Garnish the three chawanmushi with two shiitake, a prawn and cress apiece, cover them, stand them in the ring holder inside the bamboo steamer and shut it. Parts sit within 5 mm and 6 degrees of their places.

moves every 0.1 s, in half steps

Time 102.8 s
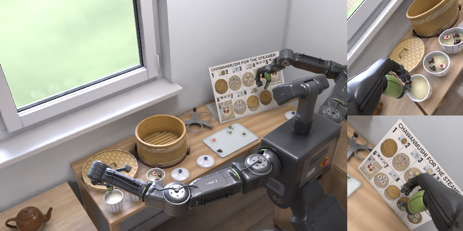C537 R603769664500600500437500578021t516529625i523565625m506565625r490540566l478539559e691741631 L421788515501600500521500402009t515467624i524443625m507443626r490459563l479461557e491747464

L471534482499486502500
L491522496
L500508500499498502500
hold
hold
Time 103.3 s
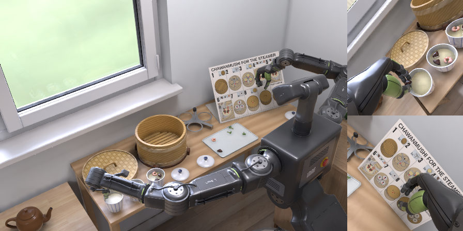C537 R603769664500600500437500578021t516529625i523565625m506565625r490540566l478539559e691741631 L418793514500600500525500403009t515467624i524443625m507443626r490459563l479461557e491747465

L502496501
hold
L512498499500502500500
L529500493
L535506490499502502500
L531518490500502500500
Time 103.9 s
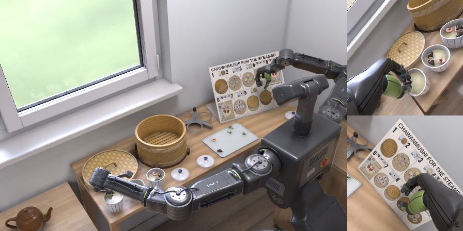C537 R603769664500600500437501578021t516529625i523565625m506565625r490540566l478539559e691741631 L422794513499600499524500403009t515467624i524443625m507443626r490459563l479461557e493748459

L520524496498502499500
L510526498495502498500
L502518501488500497500
L500506500480500495500
L502498501474500495500
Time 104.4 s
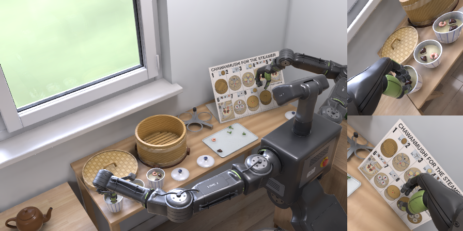C537 R603769664501600500437500578021t516529625i523565625m506565625r490540566l478539559e691741631 L425799512502600491523490403009t515467624i524443625m507443626r490459563l479461557e493749460

L502496501471500496500
L502494501473500497500
L502496501476500496500
L502498501482500496500
hold
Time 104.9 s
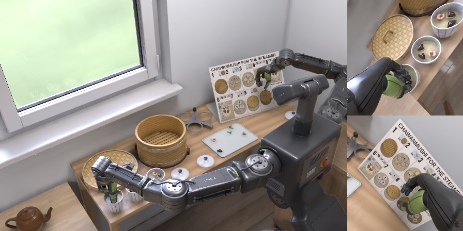C537 R603769664501600500437500578021t516529625i523565625m506565625r490540566l478539559e691741631 L425799511507595468522467408009t515467624i524443625m507443626r490459563l479461557e489747468

L503496499t500498500m500501500
Lt500499500i500501500m500501500
Lt500502500i500498500m500498500
hold
L502484501
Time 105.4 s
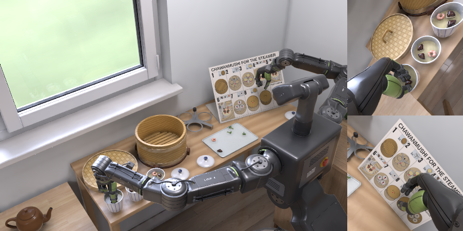C537 R603769664500600500437501578021t516529625i523565625m506565625r490540566l478539559e691741631 L425799511507594467522467408011t515468624i524442625m507441626r490459563l479461557e489746468

L503460499
L511430505t500499500i500498500m500498500r500500501
L524406515500502500500m500499500r500500502l500500501
L549412533502506501500t500503500i500494500m500494500l500500502
L575440553505508502500r500500502e512490473
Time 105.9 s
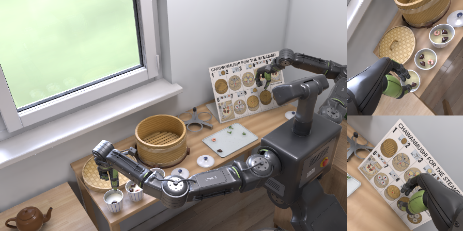C537 R603769664501600500437501578021t516529625i523565625m506565625r490540566l478539559e691741631 L430781515506595468520468407015t515468624i524439625m507438626r490459565l478461558e490743467

L592470563508508501500e512498468
L601490568509510500500
L603498568509510500500
L602502570509510500500
L601502572510510498500
